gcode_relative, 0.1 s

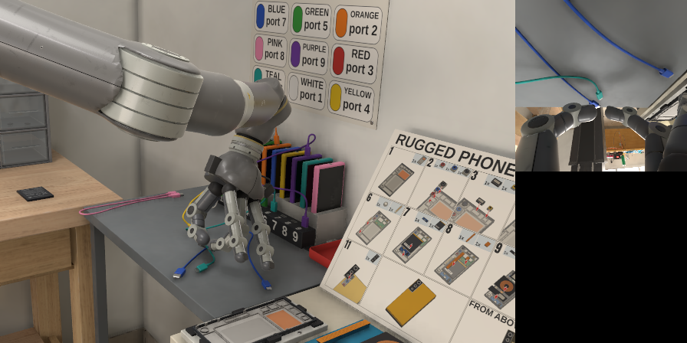R 483 -217 45, -49 6 -87, -27 -96 9, 12, tips 0 -19 158, 30 125 156, 0 16 160, -30 123 158. Base. Camera -263 -810 473, 80 53 -29, 56 -83 4

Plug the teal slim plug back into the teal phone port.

G91 G1 X0.1 Y0.0 Z-0.9 A0.1 B0.2 C0.2 S11.7
